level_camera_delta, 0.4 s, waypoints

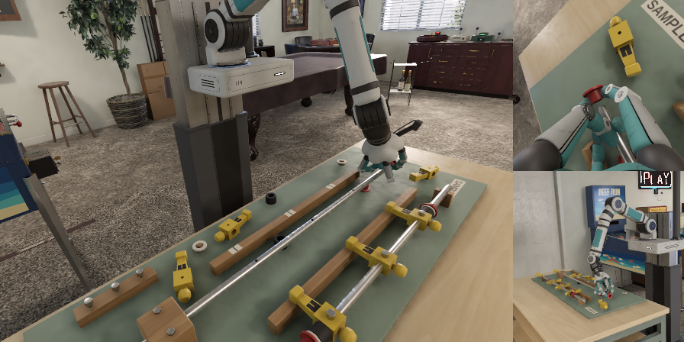R 374 399 745, 46 79 41, -59 61 -53, 39, tips 0 28 99, 17 -5 150, 16 22 108, -16 22 108, -18 -4 150. Base. Camera 452, -3 47 88, 100 6 0

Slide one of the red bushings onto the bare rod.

R494501495500500500499t500500501i491501497m500500500r500500500l510501496 B500500500
